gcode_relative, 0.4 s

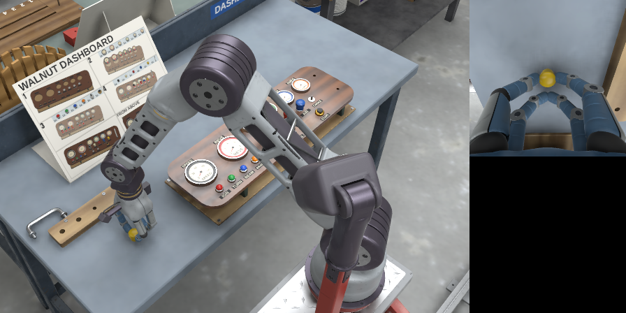R 731 215 26, 0 0 -100, 100 1 0, 21, tips 18 -19 146, 18 18 146, -18 5 146, -18 -5 146. Base. Camera 0 626 1184, 46 -48 -74, -72 -69 0

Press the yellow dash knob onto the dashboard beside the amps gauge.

G91 G1 X0.0 Y0.0 Z0.0 A0.0 B0.0 C0.0 S5.1
M100 (thumb) 0.0 3.8 -2.3
M100 (index) 0.0 -4.0 -3.2
M100 (middle) 0.0 -3.8 -3.4
M100 (ring) 0.0 5.2 -4.5
